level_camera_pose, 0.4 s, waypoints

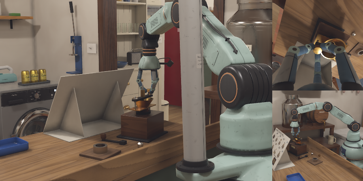R 57 267 1604, 1 100 0, -63 1 -78, 19, tips 0 -18 146, 15 8 147, -15 9 146. Base. Camera 457, 0 17 99, 100 1 0
R514567651501600500437501422019t500500500i500500500m500500500 B500500500

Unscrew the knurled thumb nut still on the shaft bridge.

R514567651500600500512500401004t500510495i484491491m515493492
